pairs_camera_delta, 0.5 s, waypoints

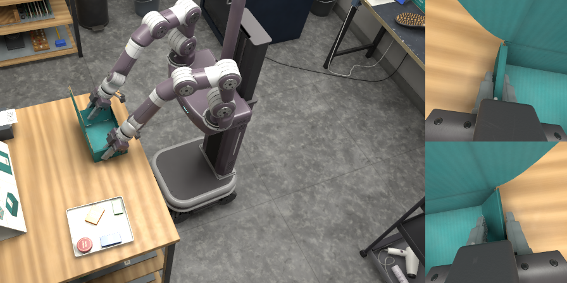R -539 -122 1908, -62 64 46, -44 -76 48, 33. L -454 55 1824, -68 62 39, -43 -77 48, 13. Base. Camera 2400, 13 -57 -81

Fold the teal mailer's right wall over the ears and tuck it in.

R: position x=-3 y=+5 z=+16 rotation rx=-1.2 ry=-4.9 rz=+3.1 grip=-5 | L: position x=-2 y=+1 z=+1 rotation rx=-0.9 ry=-1.1 rz=+0.7 grip=-9 | base forward=+0 left=+0 turn_left=+0.0
